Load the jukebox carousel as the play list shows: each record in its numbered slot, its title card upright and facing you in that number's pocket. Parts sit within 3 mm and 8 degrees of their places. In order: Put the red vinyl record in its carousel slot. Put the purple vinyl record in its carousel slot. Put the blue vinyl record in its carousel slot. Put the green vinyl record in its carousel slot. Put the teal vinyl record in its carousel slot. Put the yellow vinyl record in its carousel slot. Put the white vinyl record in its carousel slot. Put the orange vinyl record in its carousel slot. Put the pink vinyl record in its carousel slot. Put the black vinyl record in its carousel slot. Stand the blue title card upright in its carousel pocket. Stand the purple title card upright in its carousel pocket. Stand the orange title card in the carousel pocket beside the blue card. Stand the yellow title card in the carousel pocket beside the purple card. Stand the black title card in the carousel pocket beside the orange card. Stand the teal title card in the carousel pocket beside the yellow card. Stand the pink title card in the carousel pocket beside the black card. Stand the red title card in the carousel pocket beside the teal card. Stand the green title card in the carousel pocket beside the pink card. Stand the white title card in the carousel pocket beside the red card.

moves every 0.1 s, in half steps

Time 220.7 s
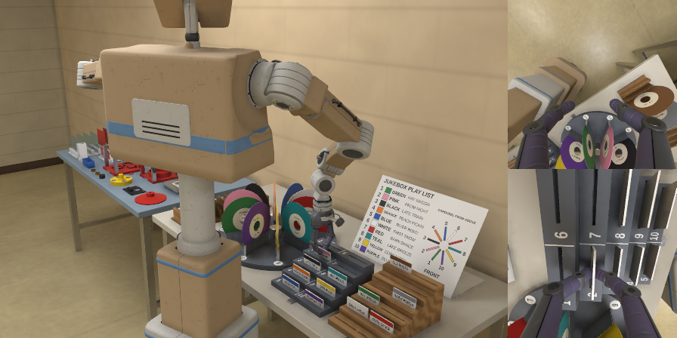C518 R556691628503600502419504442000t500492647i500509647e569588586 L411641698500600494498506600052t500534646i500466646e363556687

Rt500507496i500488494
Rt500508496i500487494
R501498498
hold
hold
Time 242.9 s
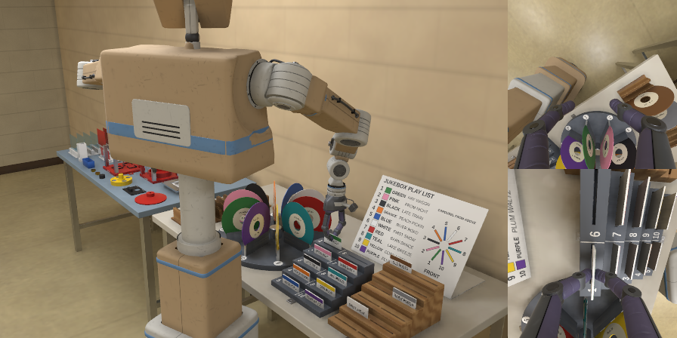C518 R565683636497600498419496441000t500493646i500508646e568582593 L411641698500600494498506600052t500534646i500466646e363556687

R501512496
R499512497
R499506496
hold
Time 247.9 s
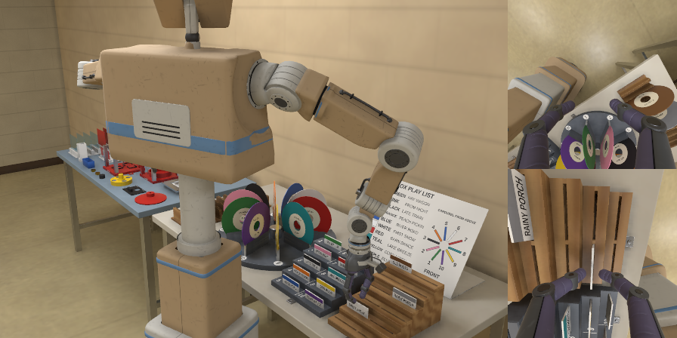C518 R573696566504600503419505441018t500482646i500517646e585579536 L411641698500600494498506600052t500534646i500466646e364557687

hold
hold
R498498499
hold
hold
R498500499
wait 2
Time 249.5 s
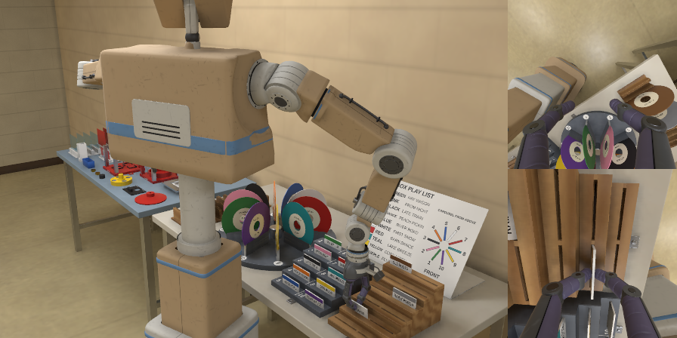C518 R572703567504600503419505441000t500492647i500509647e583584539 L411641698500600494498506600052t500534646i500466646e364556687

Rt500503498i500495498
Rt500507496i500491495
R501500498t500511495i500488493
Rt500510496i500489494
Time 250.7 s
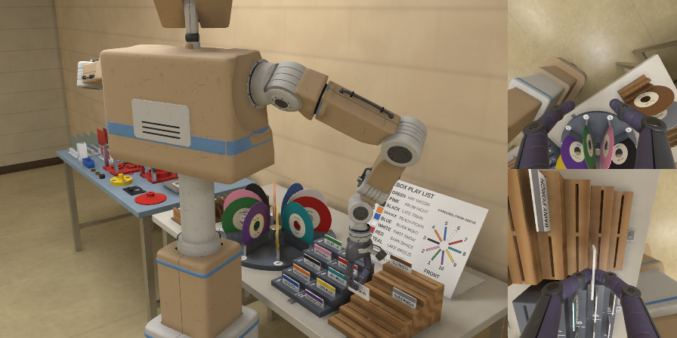C518 R574688572503600502419504441000t500493646i500508646e587576536 L411641698500600494498506600052t500534646i500466646e364556687

R520430580496500505500
R521442591494500504500
R520460599494500504500
R518476605496500505500
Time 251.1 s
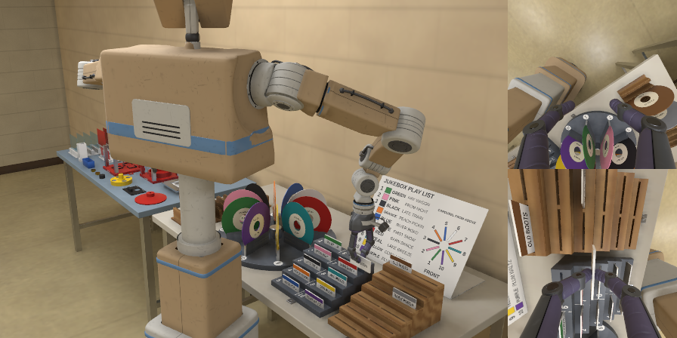C518 R579678591500600500419500441000t500493646i500508646e589572548 L411641698500600494498506600052t500534646i500466646e364557687

R515500602496500505500
R513516601497500503500
R508522578497500503500
R505518554
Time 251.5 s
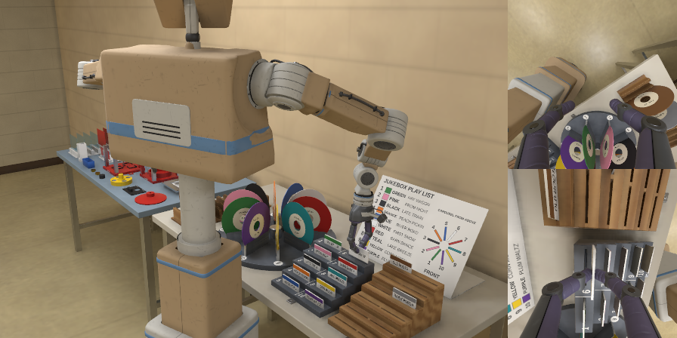C518 R581681610496600497419495442000t500493646i500508646e585577568 L411641698500600494498506600052t500534646i500466646e363556687

R502510526
hold
R499498497
hold
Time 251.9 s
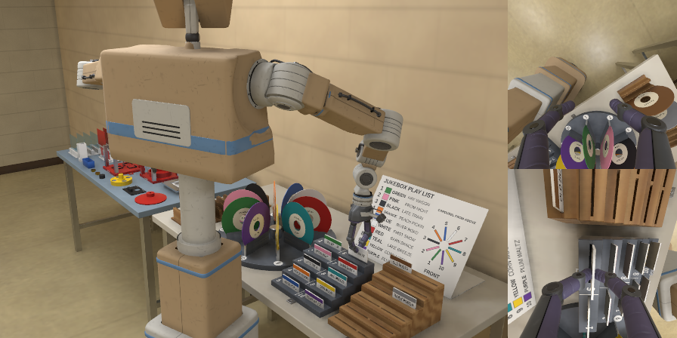C518 R581682612497600497419496442000t500493646i500508646e583578572 L411641698500600494498506600052t500534646i500466646e363556687

R499500497
R502502501
R502506501
R502510501
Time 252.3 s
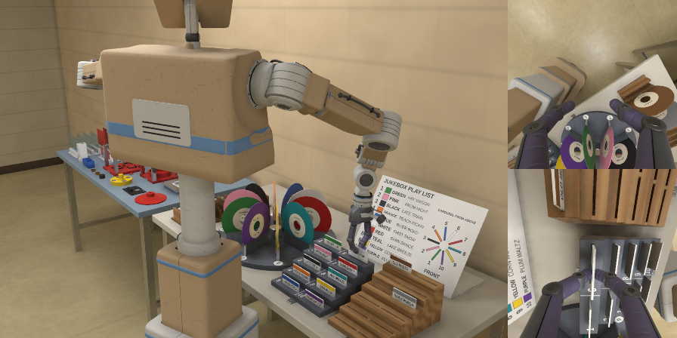C518 R582683613497600497419496442000t500493646i500508646e583578572 L411641698500600494498506600052t500534646i500466646e363556687

R501512498
R501512498
R499512497
R499508497
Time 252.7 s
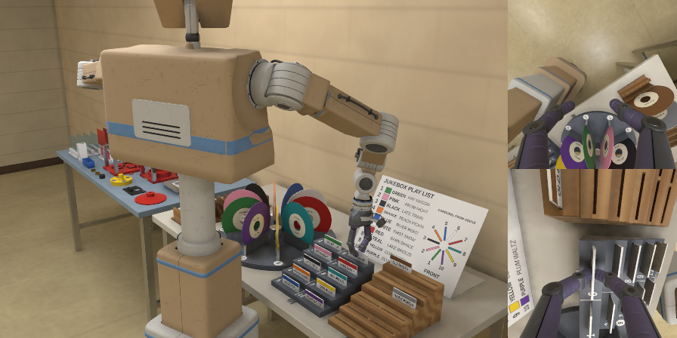C518 R582686613497600497419496442000t500493646i500508646e581580574 L411641698500600494498506600052t500534646i500466646e363556687

hold
hold
R499498496
R501496496
R501496498
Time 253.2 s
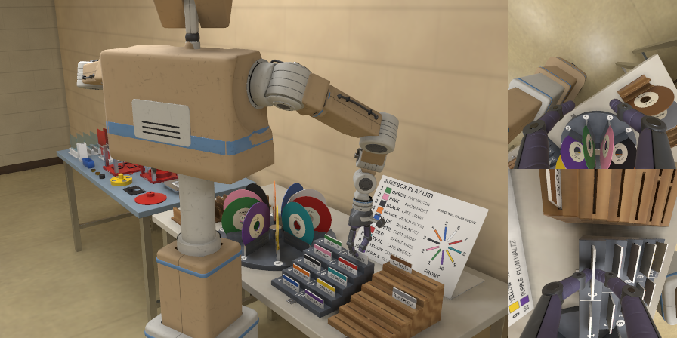C518 R582686613497600497419496441000t500493646i500508646e581580573 L411641698500600494498506600052t500534646i500466646e363556687

hold
hold
hold
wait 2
R499496496
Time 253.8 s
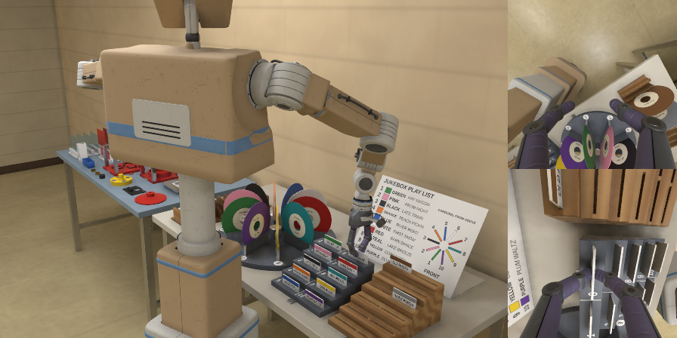C518 R582686613497600497419496442000t500493646i500508646e581580574 L411641698500600494498506600052t500534646i500466646e363556687

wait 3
Rt500504498i500493497
Rt500499500i500499500
Rt500498500i500502500
Rt500496500i500504500
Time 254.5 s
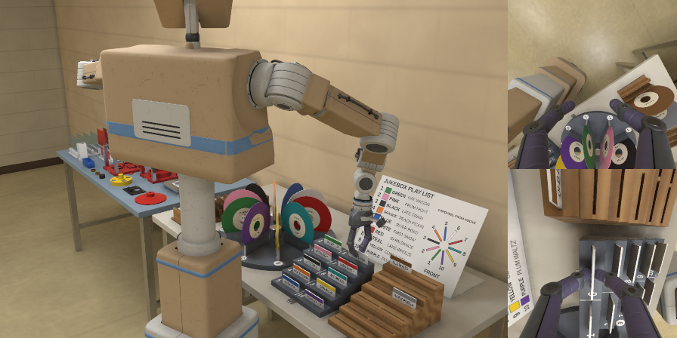C518 R582686613497600497419496442002t500491646i500509647e582580573 L411641698500600494498506600052t500534646i500466646e363556687

hold
Rt500497500
hold
hold
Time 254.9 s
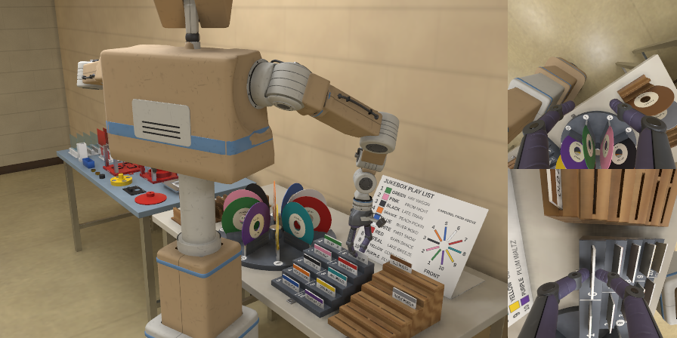C518 R582686613497600497419496442008t500488646i500512647e582580573 L411641698500600494498506600052t500534646i500466646e363556687

hold
hold
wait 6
R501492496
R501486496
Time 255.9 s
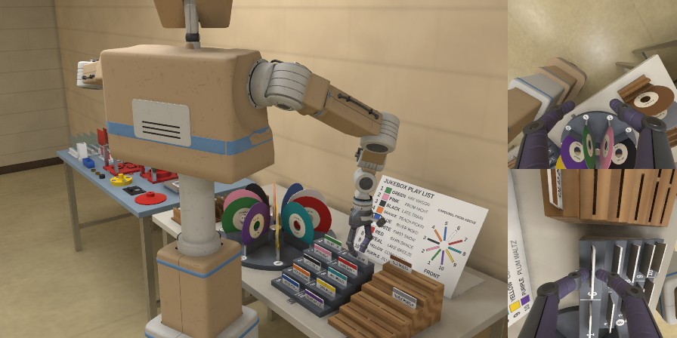C518 R582685613497600497419496441008t500487646i500512647e582580573 L411641698500600494498506600052t500534646i500466646e363556687

R501476498
R499464497
R499466497
R499480497
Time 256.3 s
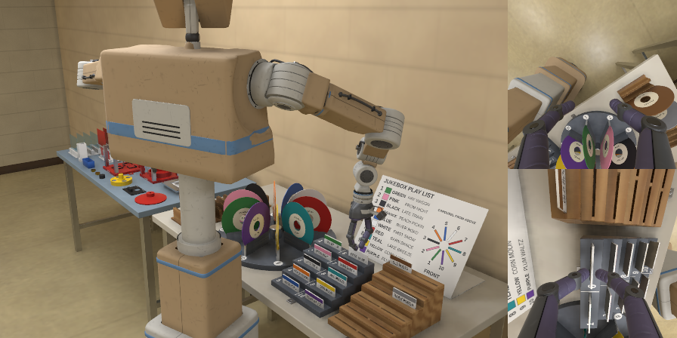C518 R582679613497600498419496442008t500487646i500512647e584577571 L411641698500600494498506600052t500534646i500466646e363556687

hold
hold
hold
R480482498t500488500i500512500
R458466499503498499500t500478500i500522500
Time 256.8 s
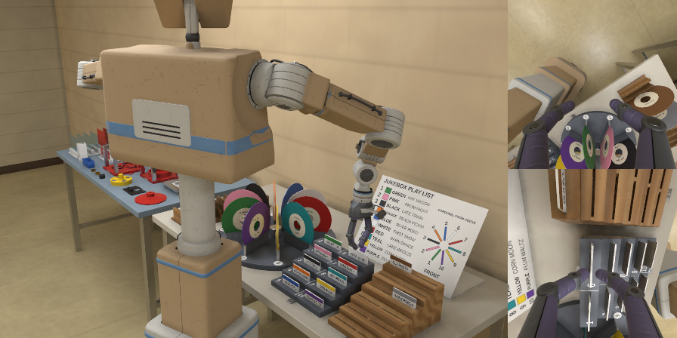C518 R580678613497600497419496442013t500485646i500514647e585576571 L411641698500600494498506600052t500534646i500466646e363556687

R437452500503498497500
R422444502i500513500
R419440503501500498500e500484519
R422442502501500498500e498478533
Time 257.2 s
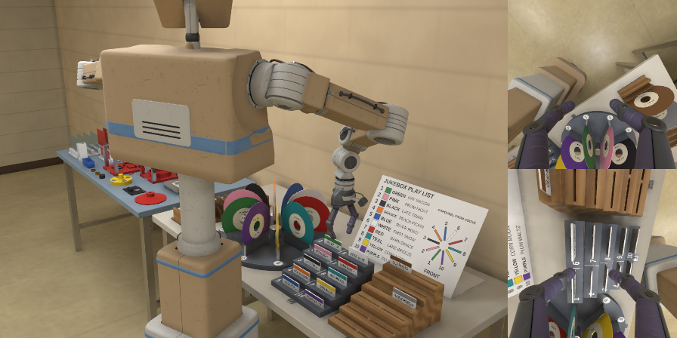C518 R566667614499600500419499441051t500466646i500533647e586573571 L411641698500600494498506600052t500534646i500466646e363556687

R435452500501500498500e498472537
R452466499e497474535
R475480498e497484522
hold
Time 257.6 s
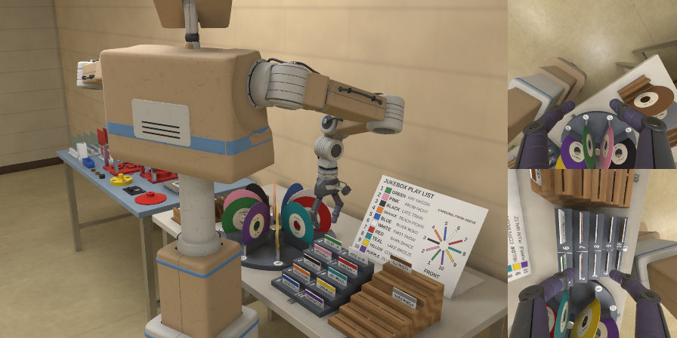C518 R555660614500600500419500441052t500465646i500534647e586569576 L411641698500600494498506600052t500534646i500466646e363556687

R499498496500500500500
hold
hold
R501498498
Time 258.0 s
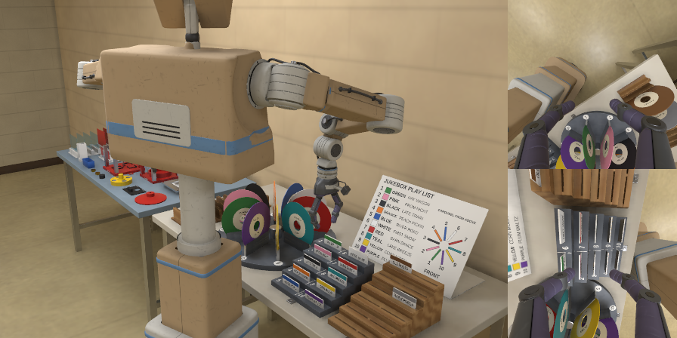C518 R555660614500600500419500441052t500465646i500534647e585569576 L411641698500600494498506600052t500534646i500466646e363556687

hold
hold
hold
hold
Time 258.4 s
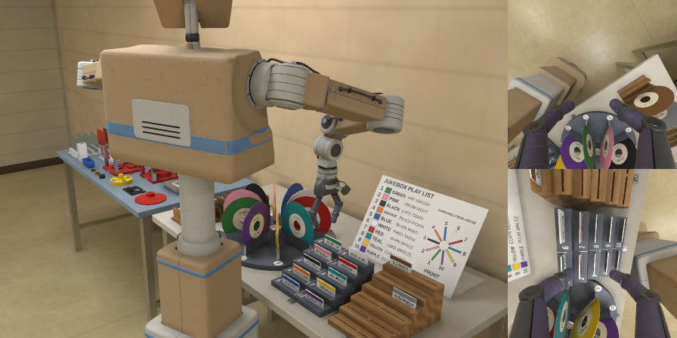C518 R555660614500600500419500441052t500465646i500534647e585569577 L411641698500600494498506600052t500534646i500466646e363556687

hold
hold
hold
hold
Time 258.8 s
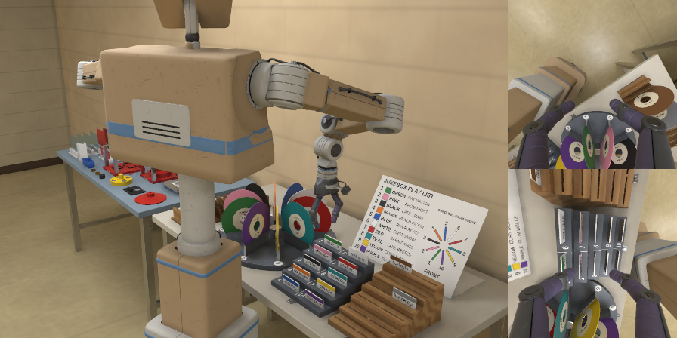C518 R555660614500600500419500441052t500465646i500534647e585569577 L411641698500600494498506600052t500534646i500466646e363556687

done
